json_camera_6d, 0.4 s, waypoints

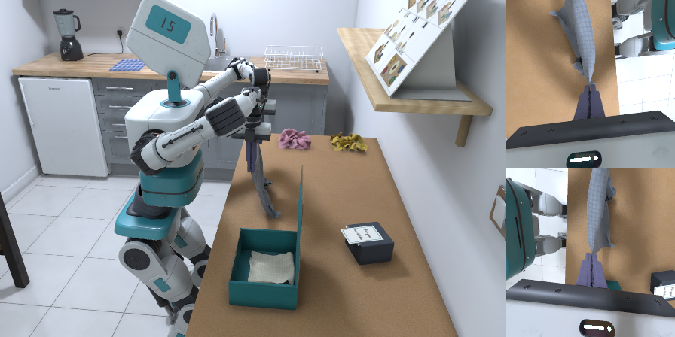R -6 -2 1437, 0 88 47, 99 6 -11, 3. L 24 -114 1648, 0 88 47, -99 -6 12, 3. Base. Camera 1673, 0 -88 -47
{"right": {"position": [-0.006, -0.002, 1.437], "rotation": [0.130, -0.462, 0.877, 0.991, 0.062, -0.115], "gripper": 0.003}, "left": {"position": [0.024, -0.114, 1.648], "rotation": [-0.129, 0.465, -0.876, -0.992, -0.059, 0.115], "gripper": 0.003}, "base": [0.000, 0.000, 0.000]}

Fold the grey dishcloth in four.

{"right": {"position": [-0.027, -0.037, 1.417], "rotation": [0.117, -0.466, 0.877, 0.993, 0.058, -0.101], "gripper": 0.000}, "left": {"position": [-0.001, -0.149, 1.629], "rotation": [-0.113, 0.467, -0.877, -0.994, -0.057, 0.098], "gripper": 0.001}, "base": [0.000, 0.000, 0.000]}
